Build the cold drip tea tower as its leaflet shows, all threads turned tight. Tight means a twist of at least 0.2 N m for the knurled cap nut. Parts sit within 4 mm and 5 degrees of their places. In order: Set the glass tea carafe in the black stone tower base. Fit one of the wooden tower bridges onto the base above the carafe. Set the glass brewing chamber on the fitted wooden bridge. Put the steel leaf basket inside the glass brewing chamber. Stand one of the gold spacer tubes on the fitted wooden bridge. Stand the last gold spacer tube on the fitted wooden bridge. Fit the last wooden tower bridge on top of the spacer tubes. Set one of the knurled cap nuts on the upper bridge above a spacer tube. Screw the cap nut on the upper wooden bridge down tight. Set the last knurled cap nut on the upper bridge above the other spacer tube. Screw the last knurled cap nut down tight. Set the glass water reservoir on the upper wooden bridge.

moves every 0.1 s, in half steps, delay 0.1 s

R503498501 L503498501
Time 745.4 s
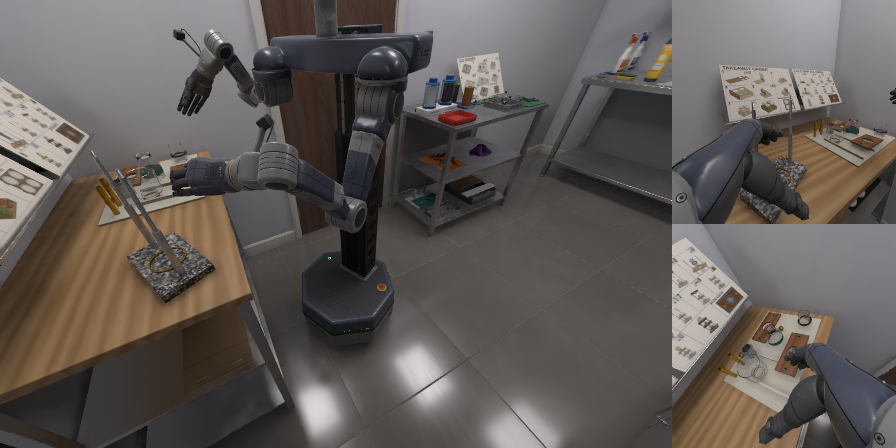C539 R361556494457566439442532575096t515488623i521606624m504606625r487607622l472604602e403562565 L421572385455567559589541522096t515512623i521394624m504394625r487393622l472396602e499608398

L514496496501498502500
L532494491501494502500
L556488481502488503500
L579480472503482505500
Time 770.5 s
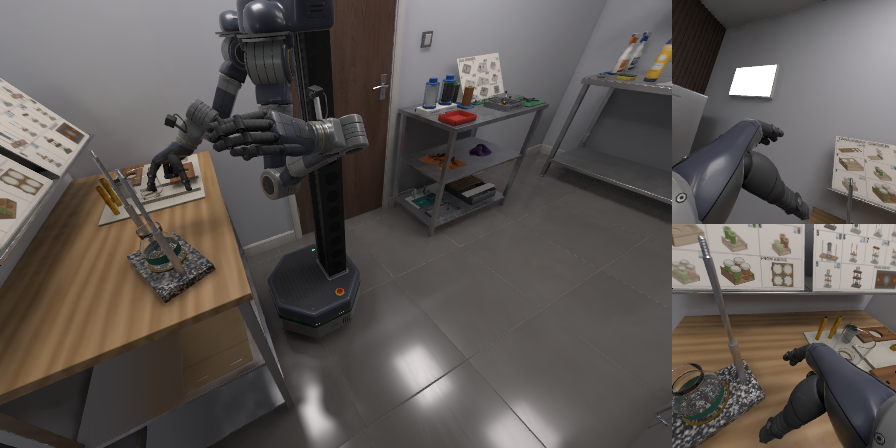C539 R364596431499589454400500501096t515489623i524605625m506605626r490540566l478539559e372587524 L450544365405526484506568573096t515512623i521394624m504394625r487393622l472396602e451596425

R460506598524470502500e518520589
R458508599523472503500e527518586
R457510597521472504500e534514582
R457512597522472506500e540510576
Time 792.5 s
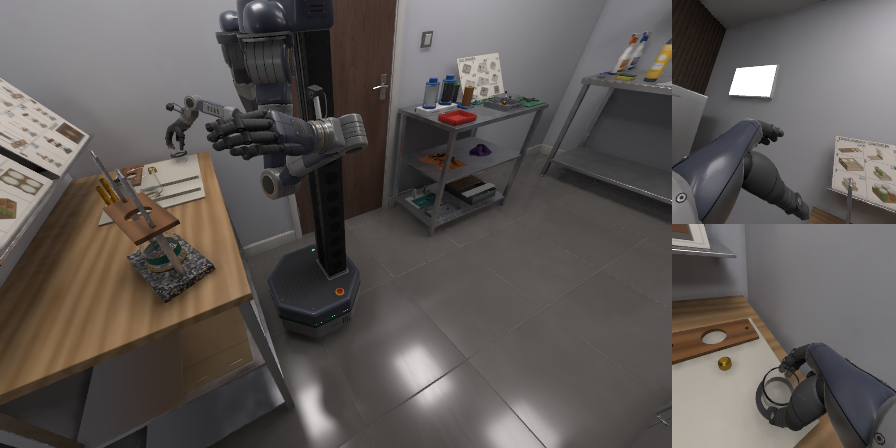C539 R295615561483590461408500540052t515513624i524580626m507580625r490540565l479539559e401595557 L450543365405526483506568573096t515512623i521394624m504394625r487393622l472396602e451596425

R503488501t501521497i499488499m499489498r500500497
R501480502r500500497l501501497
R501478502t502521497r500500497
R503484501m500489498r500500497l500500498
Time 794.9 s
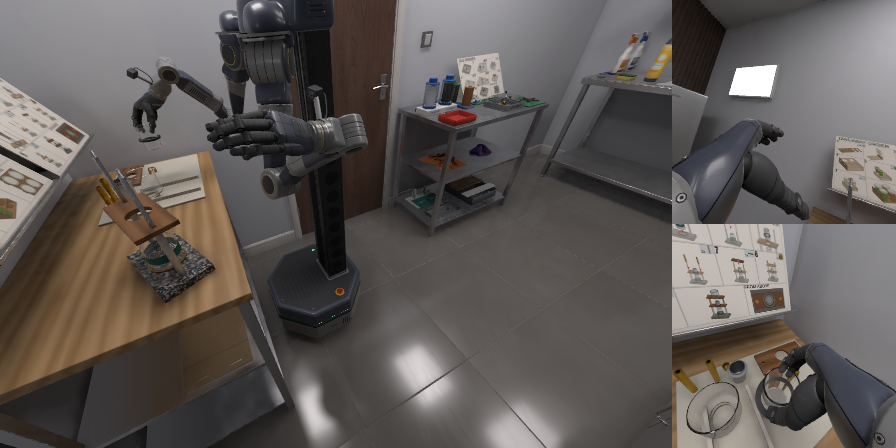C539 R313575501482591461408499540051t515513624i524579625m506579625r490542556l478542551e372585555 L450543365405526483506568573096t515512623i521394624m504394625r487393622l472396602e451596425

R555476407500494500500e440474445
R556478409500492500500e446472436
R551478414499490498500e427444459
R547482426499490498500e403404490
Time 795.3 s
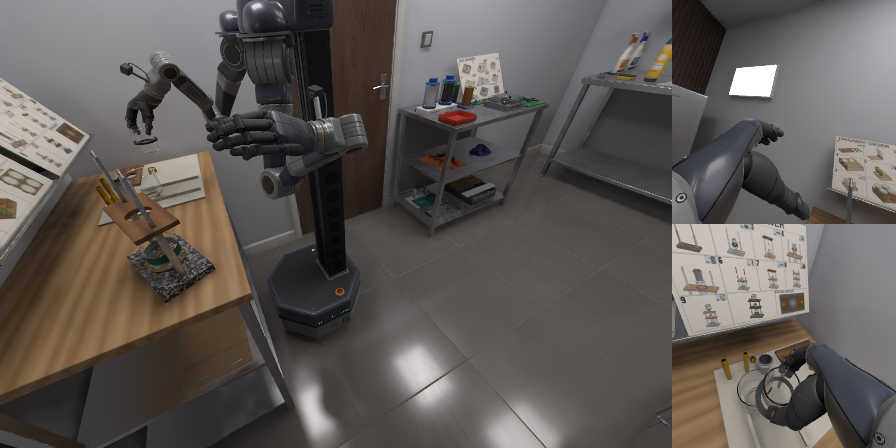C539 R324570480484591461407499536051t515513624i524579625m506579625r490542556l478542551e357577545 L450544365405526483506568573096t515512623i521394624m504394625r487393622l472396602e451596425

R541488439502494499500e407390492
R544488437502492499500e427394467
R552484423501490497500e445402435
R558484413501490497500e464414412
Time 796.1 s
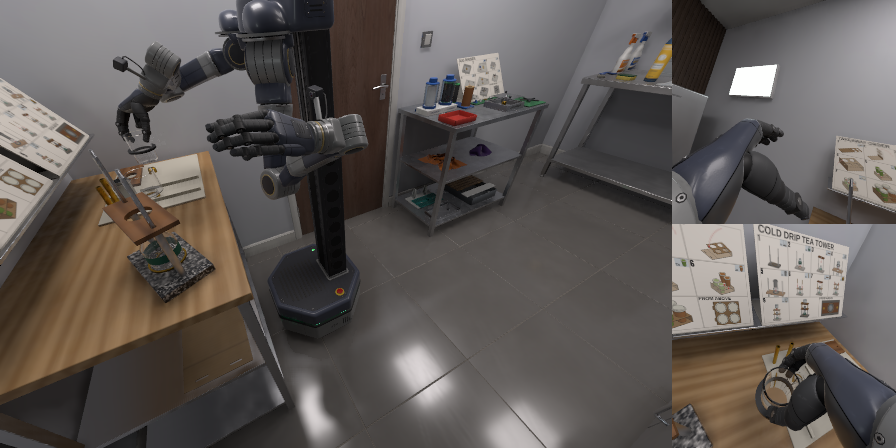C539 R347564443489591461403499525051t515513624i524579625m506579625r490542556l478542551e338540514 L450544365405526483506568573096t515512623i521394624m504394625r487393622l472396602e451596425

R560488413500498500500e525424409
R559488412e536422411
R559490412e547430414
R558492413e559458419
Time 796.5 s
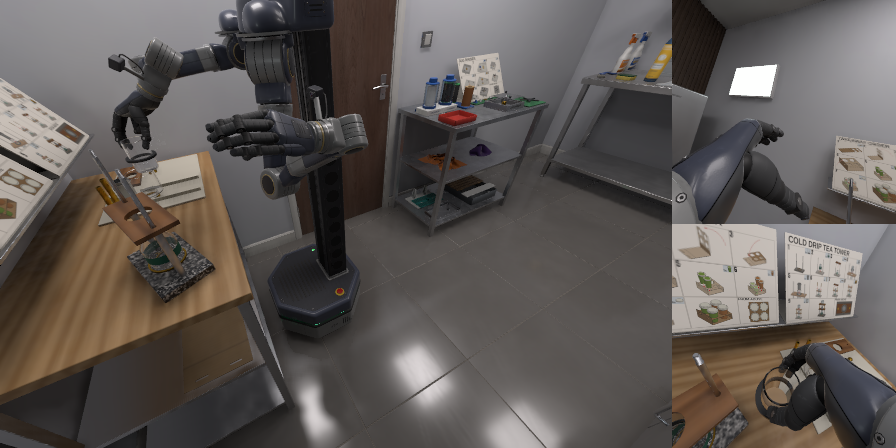C539 R359562422490592461403499524051t515513624i524579625m506579625r490542556l478542551e346523494 L450544365405526483506568573096t515512623i521394624m504394625r487393622l472396602e451595425

R557492411e565482425
R553496408e575490426
R549502406e582494431
R536510411
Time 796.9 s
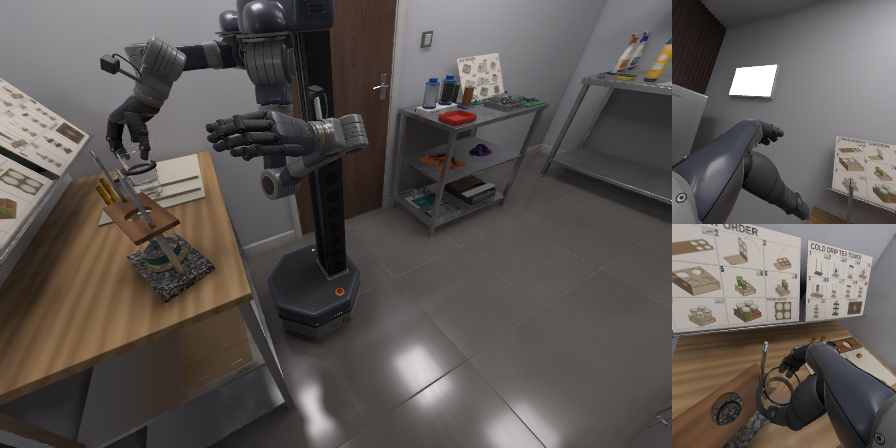C539 R371561401490592462403500524051t515513624i524579625m506579625r490542556l478542551e363520476 L450544365405526483506568573096t515512623i521394624m504394625r487393622l472396602e451596425

R518518420
R498522438
R484524461t500522496m501490497r500501500
R481516483
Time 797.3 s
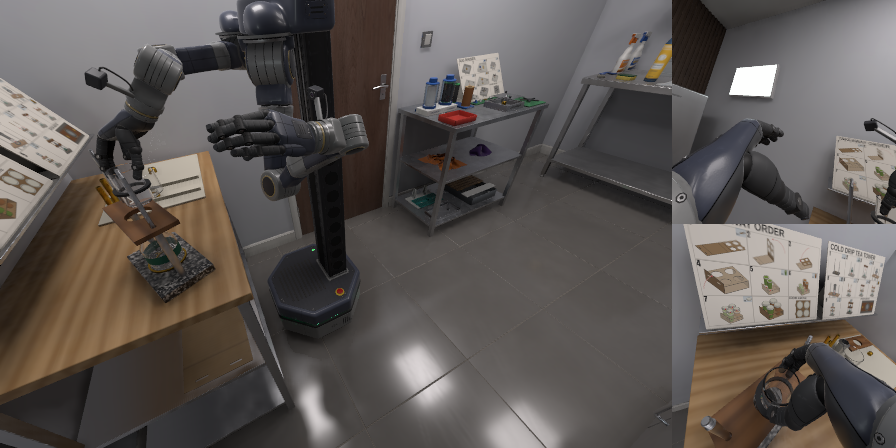C539 R374566384490592462403500524051t515513624i524579625m506579625r490542556l478542551e375523469 L450544365405526483506568573096t515512623i521394624m504394625r487393622l472396602e451596425

R487506498
R498500504
hold
Rt503522497
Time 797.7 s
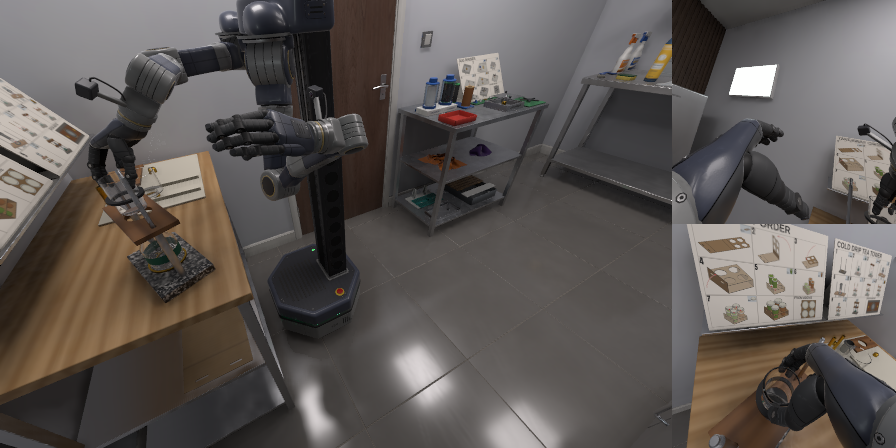C539 R371567382490592461403500523051t513513624i524579625m507579625r490543556l478542551e375523469 L450544365405526483506568573096t515512623i521394624m504394625r487393622l472396602e451596425

hold
hold
R500500507
hold
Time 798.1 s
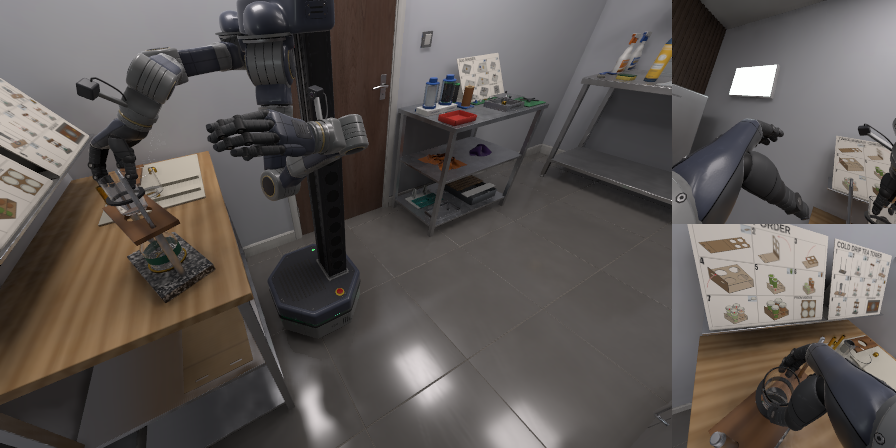C539 R372567382490592461403499523051t514513624i524579625m507579625r490543556l478542551e375524469 L450544365405526483506568573096t515512623i521394624m504394625r487393622l472396602e451596425

hold
hold
R500504504499500498500
R499510505498500497500
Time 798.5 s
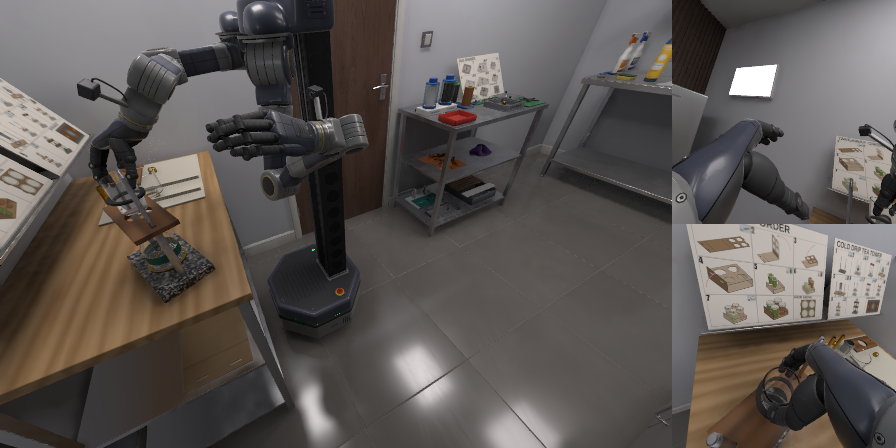C539 R372568383491592461403500523051t514513624i524579625m507579625r490543556l478542551e374524469 L450544365405526483506568573096t515512623i521394624m504394625r487393622l472396602e451596425

R499512505
R499512505
R500514504
R502514503
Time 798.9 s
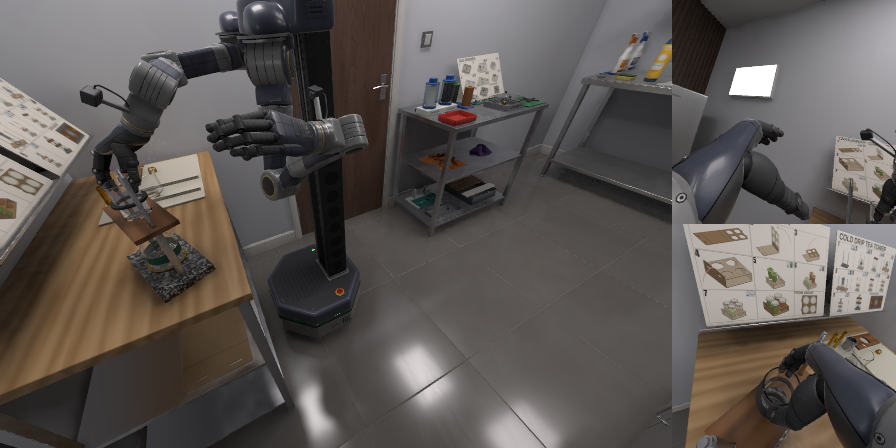C539 R371572383492591460403501523051t514513624i524579625m507579625r490543556l478542551e373526470 L450544365405526483506568573096t515512623i521394624m504394625r487393622l472396602e451596425

R502514503e503502498
R502516503t503522497i498489499m500490498e501502502
R500522504
R500526504
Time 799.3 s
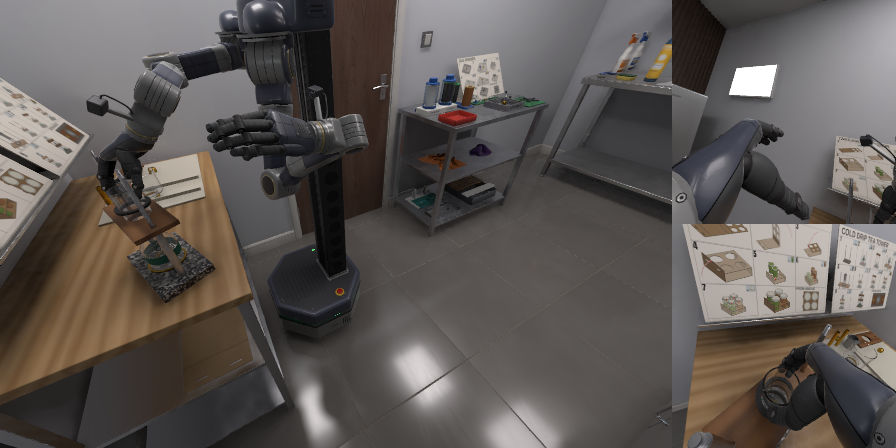C539 R371576383492591460403501523051t515513625i523579626m507579625r490543556l478542551e374527470 L450544365405526483506568573096t515512623i521394624m504394625r487393622l472396602e451596425

R502520503
R502514503
hold
hold
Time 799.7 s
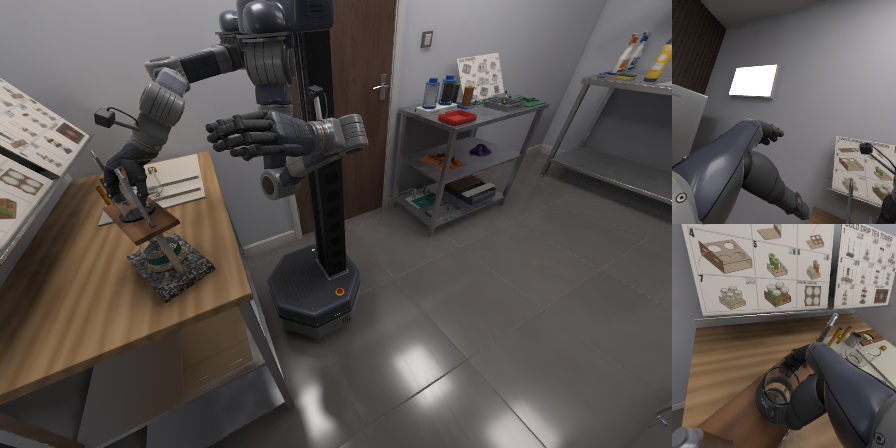C539 R371580383491591460403501523051t516513625i523579626m507579625r490543556l478542551e374529470 L450544365405526483506568573096t515512623i521394624m504394625r487393622l472396602e451596425

R500498504499500498500
hold
hold
R502500503t501517498i499492499m500492499
Rt500506500i500497500m500497500
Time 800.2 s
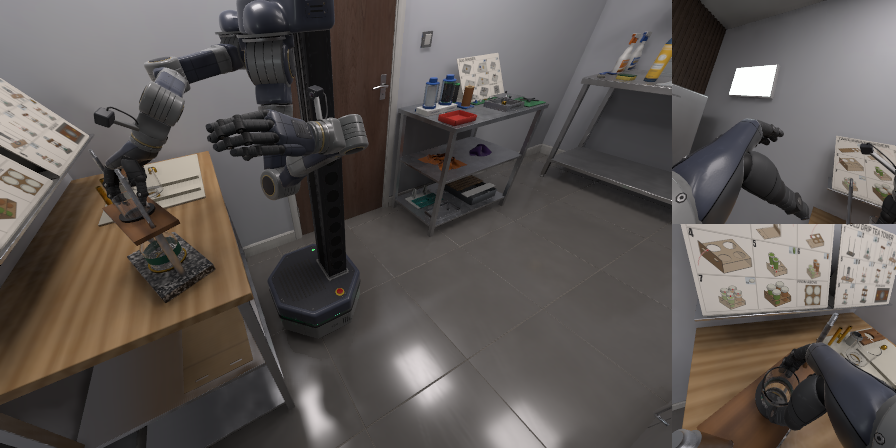C539 R371580383492591460403502523051t516513625i523579626m507579625r490543556l478542551e374530470 L450544365405526483506568573096t515512623i521394624m504394625r487393622l472396602e451596425

Rt500499500i500501500m500501500
Rt500498500i500502500m500502500
Rt500497500i500504500m500503500
Rt500497500i500504500m500504500
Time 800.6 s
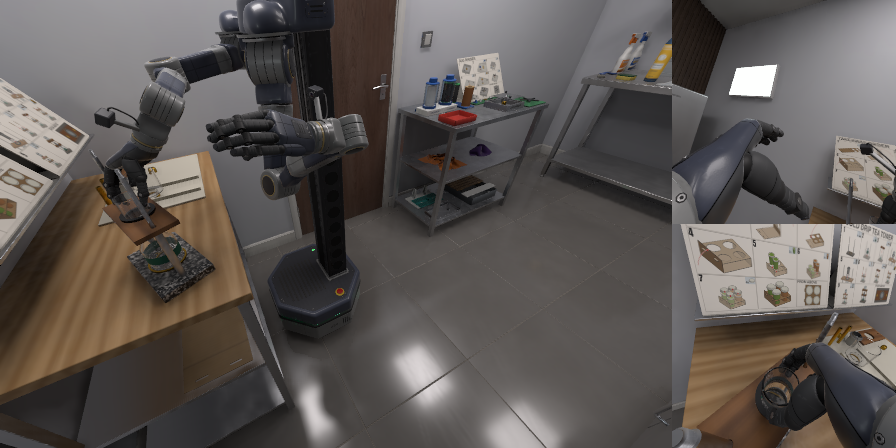C539 R371580383492591460403502523057t515510625i524582626m507582625r490543556l478542551e374530470 L450544365405526483506568573096t515512623i521394624m504394625r487393622l472396602e451596425

Rt500492500i500510500m500509500r500498503l501498502
Ri500508500m500508500r500499503l500498505
Rr500498507l500499504
Rr500500504l500499503
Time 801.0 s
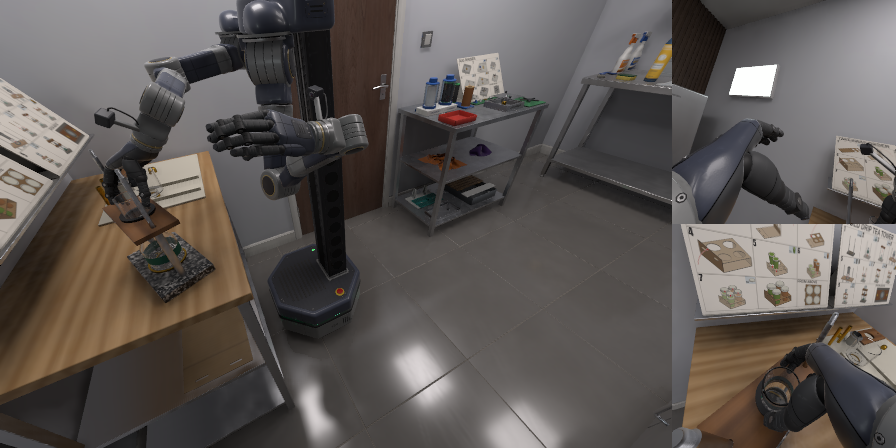C539 R371580383492591460403502523073t515503625i524591626m507590625r490541560l478540555e374530470 L450544365405526483506568573096t515512623i521394624m504394625r487393622l472396602e451596425

Rr500500504l500500502
Rr500500502
Rr500500502l500500502
Rt500501500
R502496503r500499501l501500502
R506484510r500499501
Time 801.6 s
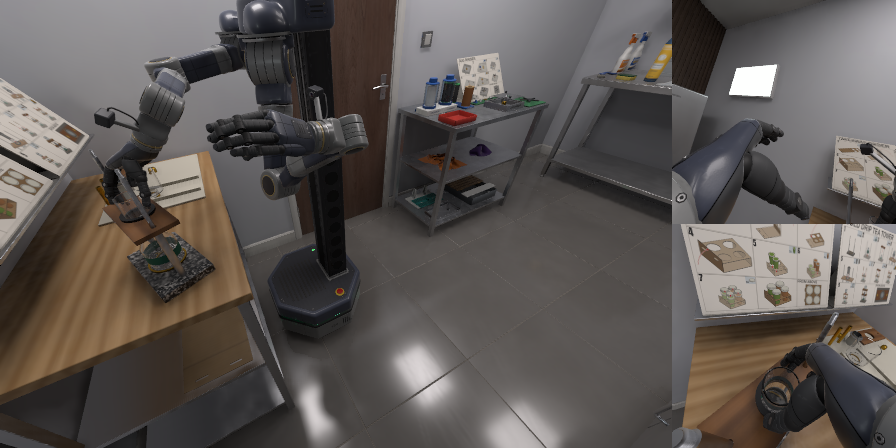C539 R371580383492591460403502523073t515502625i524591626m507591625r490541565l478539559e374530470 L450544365405526483506568573096t515512623i521394624m504394625r487393622l472396602e451596425

R512472521501496502500
R514460536503494501500
R510450552504492500500e459474522
R495448570506488499500e439472538
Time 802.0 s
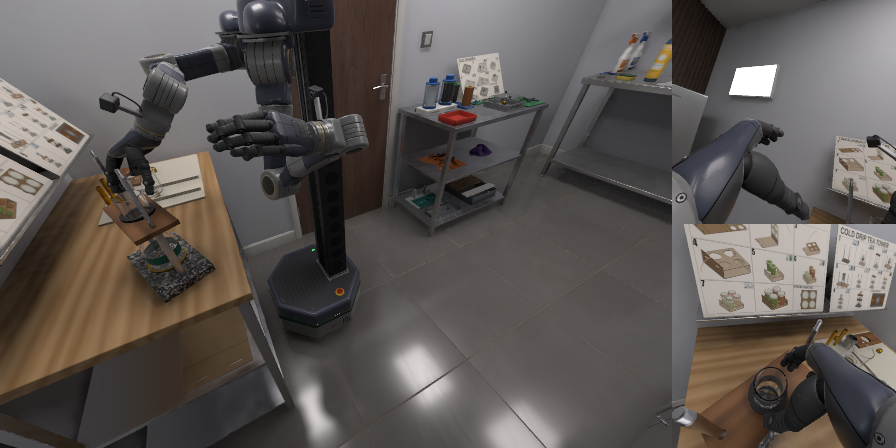C539 R374572390493592461402501519073t515503625i524591626m507591625r490540566l479540559e367526473 L450544365405526483506568573096t515512623i521394624m504394625r487393622l472396602e451596425

R479450582508486498500e427476550
R464458589509484499500e425480563
R453468590509482499500e424484575
R445478588509482499500e427486585
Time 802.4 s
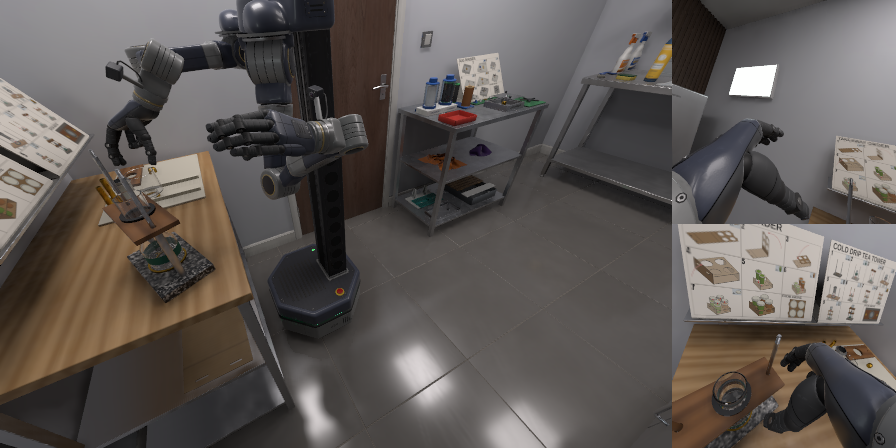C539 R367563409499594466400501507073t515503625i524591626m507591625r490540566l479540559e351521487 L450544365405526483506568573096t515512623i521394624m504394625r487393622l472396602e451595426

R441486586510482501500e434488590
R438494583512480500500e442498595
R433498579512480500500e450498599
R429504577510480501500e459498603
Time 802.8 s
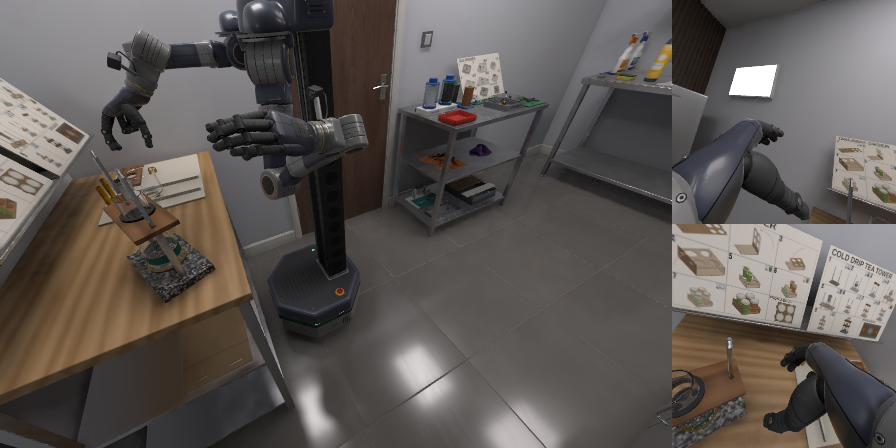C539 R354561427503596473400501492073t515503625i524591626m507591625r490540566l479540559e338520509 L450544365405526483506568573096t515512623i521394624m504394625r487393622l472396602e451596425

R428508575510480501500e467506605
R427512573511480503500e475508608
R425516570509480504500e485510604
R423522566509480504500e493514602
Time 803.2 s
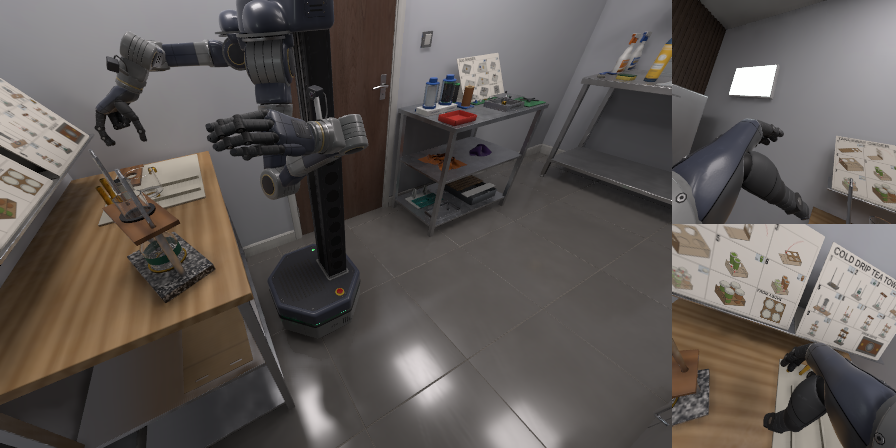C539 R338564443505598481403500477073t515503625i524591626m507591625r490540566l479540559e333521533 L450544365405526483506568573096t515512623i521394624m504394625r487393622l472396602e451596425

R424526564509478504500e500512595
R423530562509478504500e508514584
R422532557509480504500e511516577
R423536555508482505500e514516566
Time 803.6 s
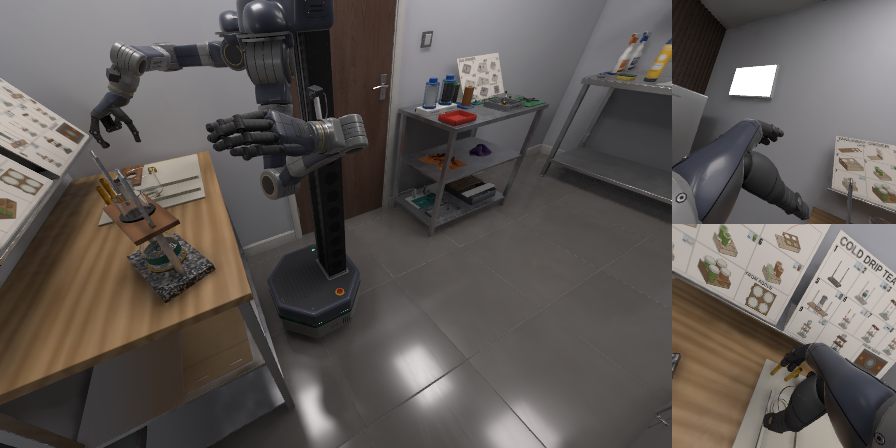C539 R320571457505599490408500461073t515503625i524591626m507591625r490540566l479540559e335524552 L450544365405526483506568573096t515512623i521394624m504394625r487393622l472396602e451596425

R422540553508482505500
R423544550508482505500
R423548547508484505500
R425552542506486506500e512522528
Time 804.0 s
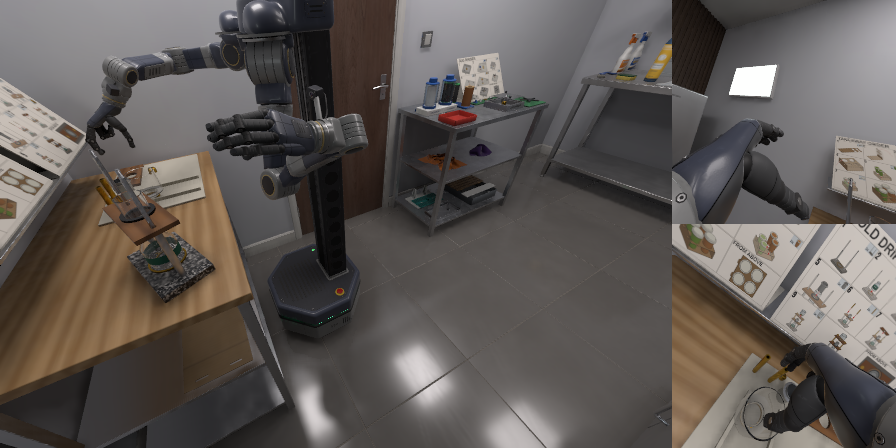C539 R303581469503600496414500449073t515503625i524591626m507591625r490540566l479540559e338530563 L450543365405526483506568573096t515512623i521394624m504394625r487393622l472396602e451596425

R426556539505486504500e508522514
R428562535505488504500e507528508
R432566531503490505500e504530500
R439568527
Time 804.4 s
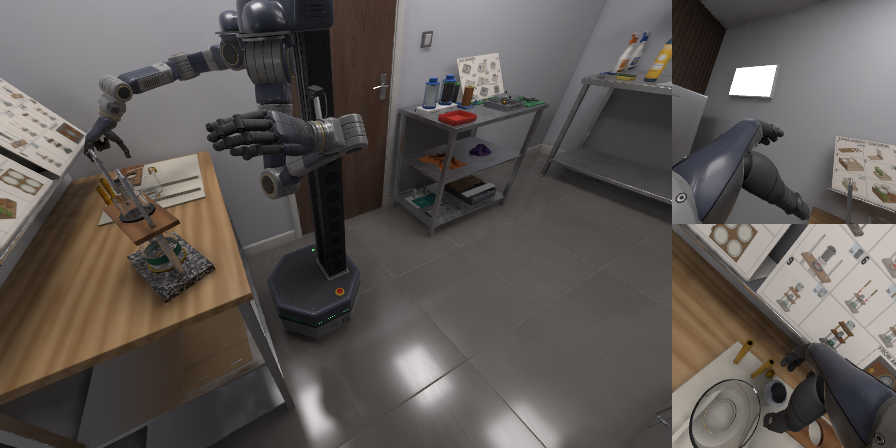C539 R286595477500600500419500441073t515503625i524591626m507591625r490540566l479540559e340535565 L450544365405526483506568573096t515512623i521394624m504394625r487393622l472396602e451596425

R449570521
R468560512
R482544506
R492522502
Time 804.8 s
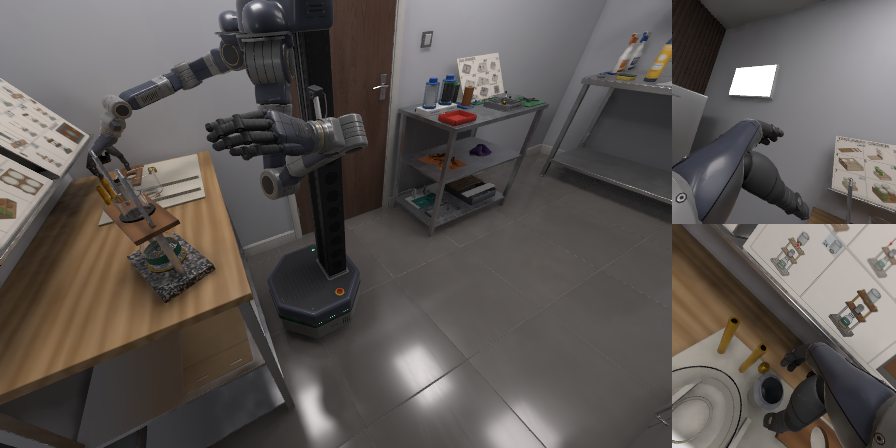C539 R278608480500600500419500441073t515503625i524591626m507591625r490540566l479540559e340543562 L450543365405526483506568573096t515512623i521394624m504394625r487393622l472396602e451596425

hold
R503498501
hold
hold
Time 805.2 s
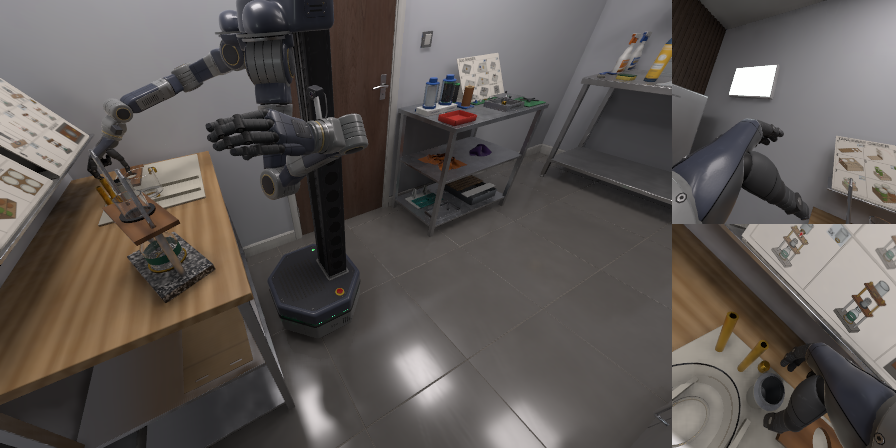C539 R277609480500600500419500441073t515503625i524591626m507591625r490540566l479540559e340543561 L450543365405526483506568573096t515512623i521394624m504394625r487393622l472396602e451596425

hold
R503498498
hold
hold
hold
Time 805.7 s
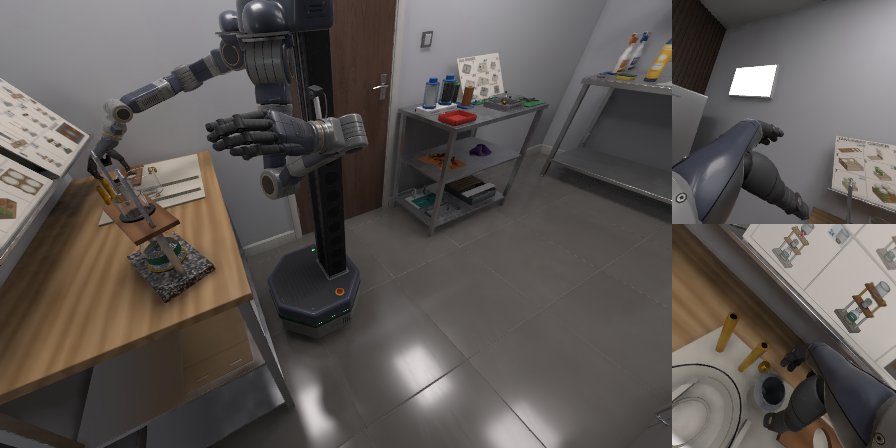C539 R278609480500600500419500441073t515503625i524591626m507591625r490540566l479540559e340543561 L450543365405526483506568573096t515512623i521394624m504394625r487393622l472396602e451596425

R501510502i500501500m499499500
R501520502t500506500i500498500m499497500l500500499e499504494
R501524502t500502500i500498500l500499500
R501520502500500500500t500502500i500497500
